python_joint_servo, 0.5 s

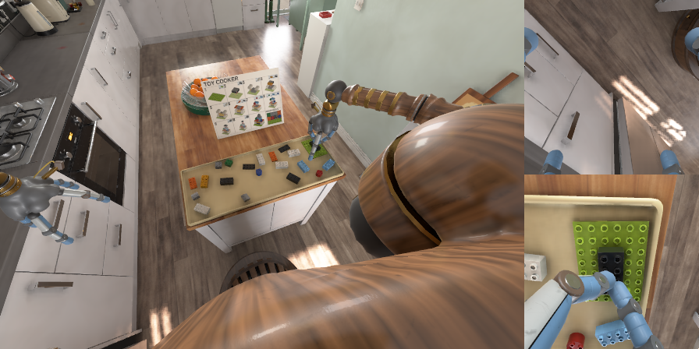R joints 83 83 -105 103 -100 77 -20, 561 -563 66, 0 0 -100, -75 -66 0, 0, tips 0 -8 179, 140 0 163, 0 9 179, -140 0 163. L joints 75 106 -112 110 99 -64 119, 579 503 163, 0 0 -100, 0 -100 0, 195, tips 0 110 179, 110 0 179, 0 -110 179, -110 0 179. Torso joints 435. Camera 98 -29 765, 48 -22 -85, -42 -91 0
right.servo_j([1.453, 1.453, -1.833, 1.801, -1.747, 1.345, -0.344])
right.gripper.move(0.000)
right.move_thumb(0.000, -0.008, 0.179)
right.move_index(0.140, 0.000, 0.163)
right.move_middle(0.000, 0.009, 0.179)
right.move_ring(-0.140, 0.000, 0.163)
left.servo_j([1.312, 1.847, -1.956, 1.914, 1.721, -1.123, 2.085])
left.gripper.move(0.195)
left.move_thumb(0.000, 0.110, 0.179)
left.move_index(0.110, 0.000, 0.179)
left.move_middle(0.000, -0.110, 0.179)
left.move_ring(-0.110, 0.000, 0.179)
torso.move(0.435)

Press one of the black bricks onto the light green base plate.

right.servo_j([1.452, 1.444, -1.844, 1.800, -1.764, 1.332, -0.347])
right.move_thumb(0.000, -0.004, 0.177)
right.move_index(0.139, 0.000, 0.164)
right.move_middle(0.000, 0.004, 0.176)
right.move_ring(-0.138, 0.000, 0.164)
